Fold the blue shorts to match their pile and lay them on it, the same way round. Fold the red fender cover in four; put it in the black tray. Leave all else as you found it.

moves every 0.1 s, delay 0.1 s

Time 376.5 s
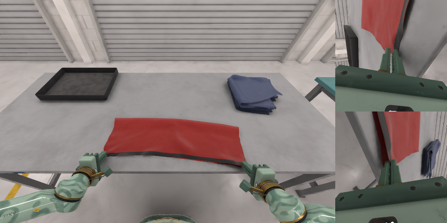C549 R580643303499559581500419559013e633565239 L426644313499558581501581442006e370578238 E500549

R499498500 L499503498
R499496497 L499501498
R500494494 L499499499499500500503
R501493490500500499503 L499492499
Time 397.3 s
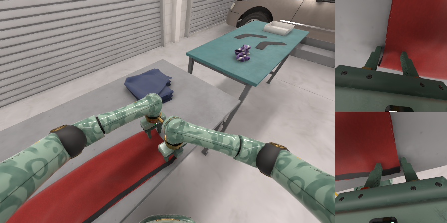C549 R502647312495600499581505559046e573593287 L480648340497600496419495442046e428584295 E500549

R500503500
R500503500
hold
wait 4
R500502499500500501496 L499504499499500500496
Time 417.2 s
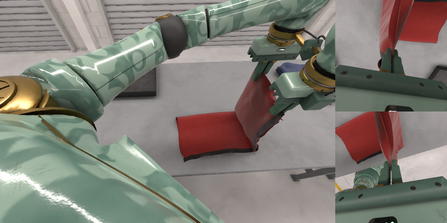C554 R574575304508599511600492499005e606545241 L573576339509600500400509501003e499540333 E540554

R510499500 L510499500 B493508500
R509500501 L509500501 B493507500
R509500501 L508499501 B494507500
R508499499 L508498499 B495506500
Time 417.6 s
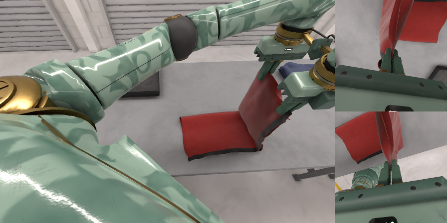C554 R578575304508599511600492499005e607546240 L578576340509600500400509501003e504539330 E540554

R507499499 L507499500 B495505499
R506500500 L506500500 B495504500
R505499500e499503501 L505499499 B496504500
R503499500 L504499500 B497503500
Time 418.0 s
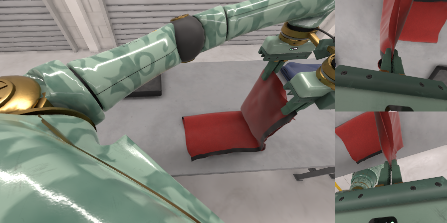C554 R582575304508599511600492499005e608547239 L581575340509600500400509501003e507537327 E540554

R502500500 L503500501 B498503500
R503500500 B498502500
L501499499
R500499499
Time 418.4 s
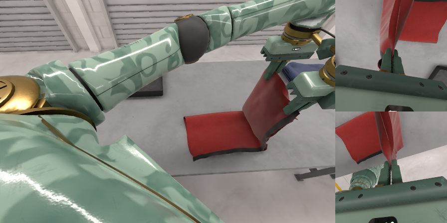C554 R583575305508599511600492499005e608548239 L583576340509600500400509501003e509537325 E540554

hold
hold
hold
hold
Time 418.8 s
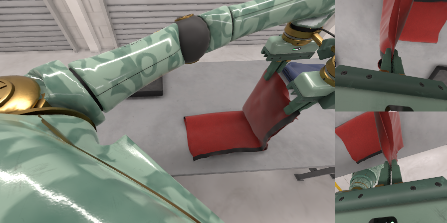C554 R583575305509599511600492499005e608548238 L583575340509600500400509501003e509537325 E540554

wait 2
E497500
E481500
E452500
E424500
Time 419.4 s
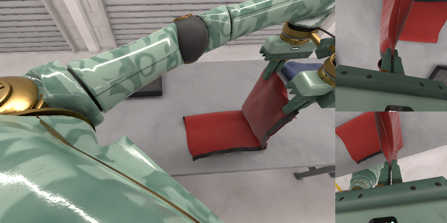C554 R582575306508599511600491501005e608548241 L581575342509600501400509499003e507537325 E539554

E410500
E419500
E446500
hold
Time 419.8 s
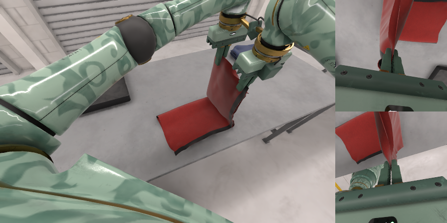C554 R553575330504599514594491534005e599548277 L540575363508600504406509466003e476537323 E520554

hold
hold
hold
hold
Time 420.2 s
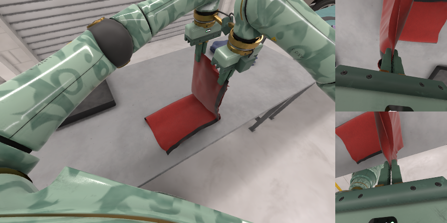C554 R543575334503599514590491543005e595548286 L528575366508600504410509457003e468537320 E514554

hold
R495503497500500499500e499497501 L495502497501500499500
R490506494501500498500e498494502 L490506494501499498500
R485509491502499496500e496496503 L485511491501499497500
R482512489502499495500 L482513489501499496500
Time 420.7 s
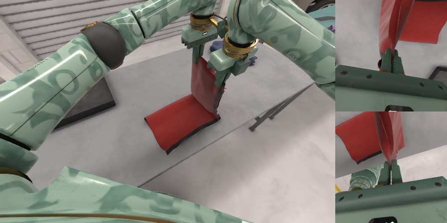C554 R541577333505599515590489543005e594546286 L525577364510599506411512457003e463539322 E514554

R482514489501499495500 L480514488502499495500
R482515489501499496500 L480514489502499495500
R482515489502499496500 L481515489501499496500
R482515489502499496500 L482516489501499496500
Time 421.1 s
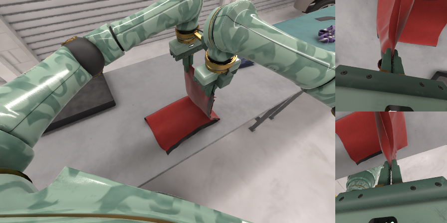C554 R533583328512598517588482544005e590547288 L517584360517598510412519456003e447548324 E514554

R483515489501499496500 L482516489501499497500
R483516490501499496500 L482516489501499497500
R483517490501499497500e484510504 L483517490501499497500
R484517490501499497500e484512503 L483518490501499497500
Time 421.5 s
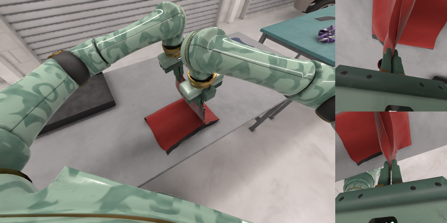C554 R525591324518596519586475545005e584548291 L509591355521597512414524455003e434555323 E514554

R484517490501499497500 L483518490501499497500
R484518491501499497500 L483518490501499497500
R485519491501500497500 L484519491501500497500
R486519491501500497500 L485519491501500497500
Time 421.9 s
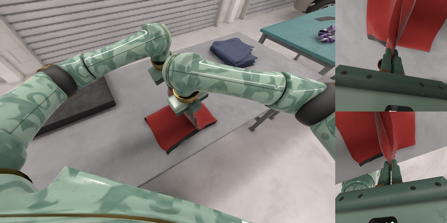C554 R518599320522595521584471546005e577553292 L501599351525596514416529454003e423562319 E514554

R487519492500499497500 L486519491501499497500
R487520492500499497500 L486520491501499497500
R487521492500499497500e483515499 L486521492501499497500
R487521492500499497500e483517498 L486521492501499497500
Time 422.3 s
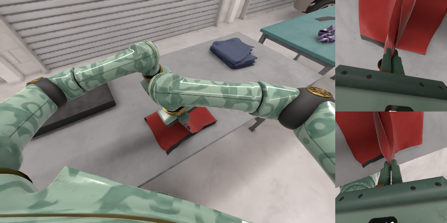C554 R512608317526594522582466546005e570557293 L495608347529594516418533454003e414569314 E514554

R488521492500499497500 L487521492501499497500
R488521493501499497500 L487522492501499497500
R489522494 L488523493501499498500
R490522493500500498500 L489523493501499498500
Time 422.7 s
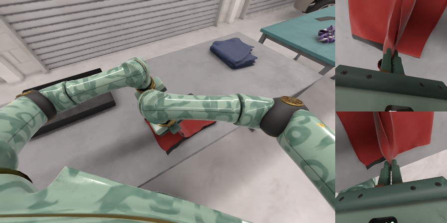C554 R507618314531593522580462547005e562563292 L489618344533593518420537453003e406575307 E514554

R491523494500499497500 L490523493501498497500
R490523495501499498500e486519492 L490523494
R491524494501499498500e488521490 L490523494501499498500
R493523495501499498500 L491523494501499498500
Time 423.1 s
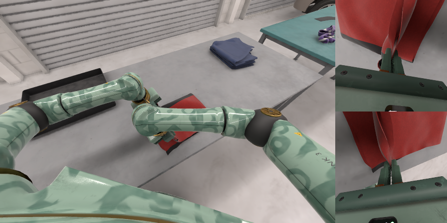C554 R503628311534591523578459547005e556570289 L485629342535591520422540452003e401579301 E514554

R493522496501499499500 L492522495501499498500
R494520496501499499500 L494520496501499498500
R496516497 L496516497
R497510498 L497511498500500499500
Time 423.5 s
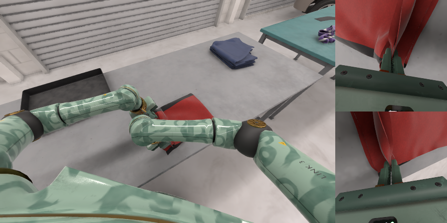C554 R500638310536590524576457548005e551577285 L481638340537590522424543452003e397582295 E514554

R498505499500499500500 L498506499500500499500
hold
hold
hold
R499500498 L499499497
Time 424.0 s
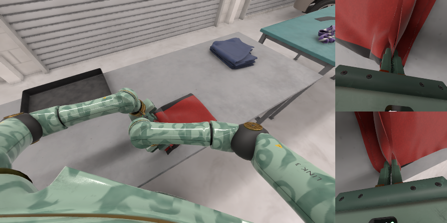C554 R499640310536590525576456549005e550579284 L481640339538590522424544452003e396583294 E514554

R497500496500501500512 L497499496500500500513
R496499496 L497499497
R497499498 L498500498500500501510
R496500498499500502500 L496500497498500503500
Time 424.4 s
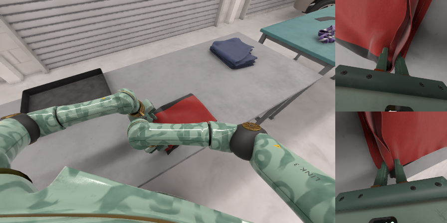C554 R498640308536590524576456548017e549579284 L480640338538590522424544452018e396583293 E514554

R494501496497500505500 L494500496497500505500
R491501494496500508500 L491501495496500507500
R488501493495500509500 L489501493495500509500
R487501492495500510500 L486501492494500510500
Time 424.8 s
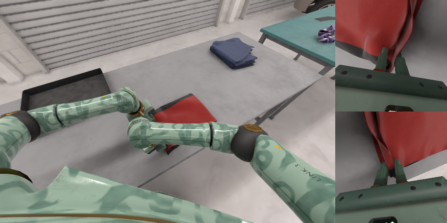C554 R495641307528594520580465550017e550580283 L476641337530594517421535450018e396582295 E514554

R486500492495500510500 L485500492494500510500
R485500491494500510500 L485500491494500511500
R485499491494500510503 L485499492495500511503
R487496492495500509500 L486496492495500509500
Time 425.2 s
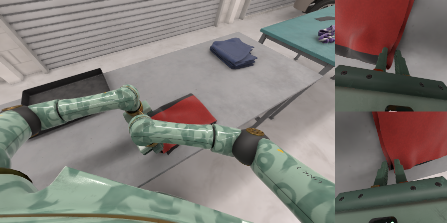C554 R489641303514598512584482552017e551583282 L470641333515598509417517448018e397579297 E514554

R488492492496500508505 L487491493495500508504
R489484493496500507500 L489484494496500507500
R492478495497500505505 L492478494497500505505
R495476497498500504500 L495476496498500504500
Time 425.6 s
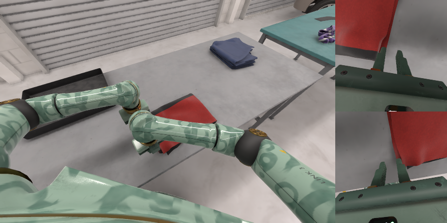C554 R484636300502600505585495553031e553583282 L465636330504600502415505447030e397576300 E514554

R497478498498500503500e503494504 L497478498498500504500
R499487499499500502500 L499487500
R500496499 L500495500
hold
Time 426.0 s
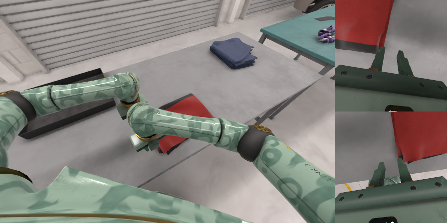C554 R482628299498600504585500553030e553580283 L464628329500600500415500447029e396571303 E514554

hold
R510497501500499500520 L505499500500500501525
R521494502500498500500 L511497501
R533491503500498501500 L516495503500501501500
R540490502500498501500 L519494503501501501500e519504510
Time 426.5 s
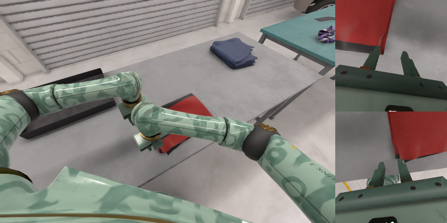C554 R487627300498600504584500554030e558580284 L466628330499600500415499447055e399571305 E514554

R543490501500497500500 L520494503501501502500
R543490500500497500500e540495494 L520495503
R543490500500497500500e540495490 L520496503501500501500
R543491498500497500500e539495488 L521496503501500501500
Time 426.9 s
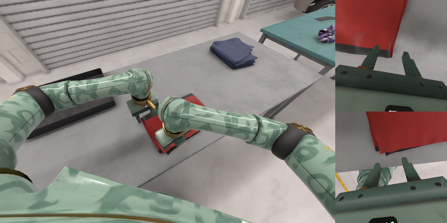C554 R505623301497600504582500557050e576578283 L474626331497600501415498448054e407572309 E514554

R542493497500497500500e538495485 L521497503501501502500
R542494497500497500500e537495483 L520497503
R542495496e536495480 L520498503501501501500
R541496495500498500500e534496477 L520499503501501502500
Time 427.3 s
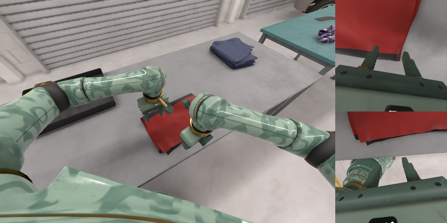C554 R523619300496600505579501561050e594576276 L483624333495600502414497448054e417572314 E514554

R542496494500497500500e534496473 L520499503
R542497493e532495472 L520499503500500501500
R541498492500498500500e531494469 L520500503501500501500
R541498491500497500500e529493467 L520501503501501501500
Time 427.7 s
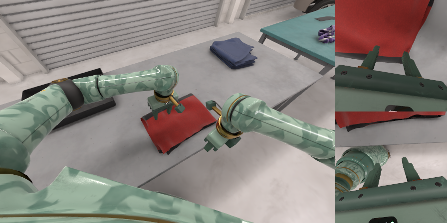C554 R542618297495600505577501563050e609574264 L492624334493600502414495449054e426572316 E514554

R542497489e528492465 L520501503501501501500
R542497488500498500500 L520500503501500501500
R541498487501498500500 L520501504501500502500
R541499486501498500500 L520502504
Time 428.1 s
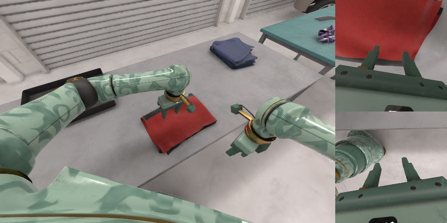C554 R560616293495600505575501566050e621570249 L501625336491600503414494450054e436571318 E514554

R541499485500498500500 L520502503501501501500
R540498485500498500500 L520502503501501501500
R537499485500498500500 L518503503
R533499486500498500500 L516503502501500501500
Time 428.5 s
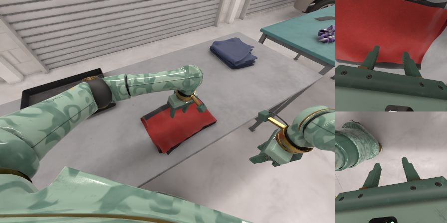C554 R578616287494600506573500569050e630562231 L510626338488599504414492450054e447571317 E514554

R526499488 L512502502
R518500491500499500500 L509501501
R509500496 L505500500500501500500
L501500500
